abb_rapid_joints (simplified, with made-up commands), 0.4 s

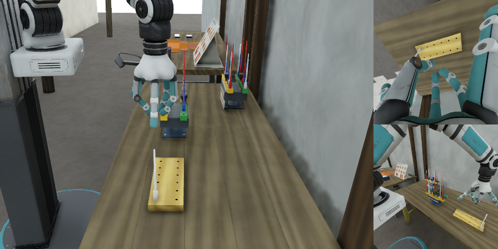R joints 54 37 85 0 59 -64, 422 -487 244, 0 1 -100, 98 18 0, 18, tips 0 -17 147, 113 -37 129, 10 14 147, -10 14 147, -113 -36 129. Torso joints 714. Base. Camera 361 -1269 561, 16 89 -42, 98 -17 2
MoveAbsJ [53.5,37.4,84.7,0.2,58.5,-63.9], v10, fine, tool0;
g_MoveTo 18.2;
Set_thumb [0.0,-17.5,146.9];
Set_index [112.7,-36.6,129.4];
Set_middle [9.8,13.8,146.7];
Set_ring [-10.1,13.6,146.7];
Set_little [-112.6,-36.3,129.0];
Set_torso [714.3];
Set_base [0.0,0.0,0.0];

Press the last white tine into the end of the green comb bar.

MoveAbsJ [58.2,48.7,71.5,-0.2,59.8,-77.3], v300, fine, tool0;
g_MoveTo 18.0;
Set_thumb [0.0,-17.6,146.9];
Set_index [111.8,-36.9,129.2];
Set_middle [9.9,13.3,146.8];
Set_ring [-9.6,13.9,146.8];
Set_little [-111.8,-36.6,129.6];
